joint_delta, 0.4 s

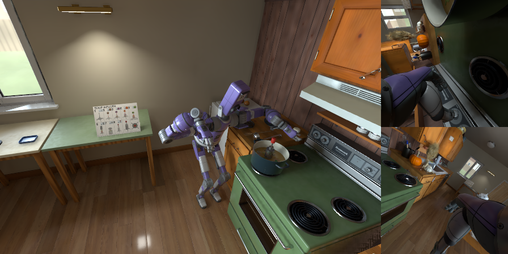R joints 110 86 -20 133 96 -100 45, 359 -307 314, 17 0 -99, 99 0 17, 96, tips 15 -12 123, 21 106 124, 4 106 125, -13 107 122. L joints 137 99 -93 136 36 -83 -6, 423 501 199, 13 88 -45, -96 22 16, 55, tips 15 -12 124, 24 -81 125, 6 -82 125, -10 -40 66. Torso joints 357. Base. Camera 1143 -817 1039, -76 37 -53, 43 90 2

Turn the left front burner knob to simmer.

R499500501500500500500500 L399576420439237670503499t500500500i500500500m500500500r500500500 B500500500
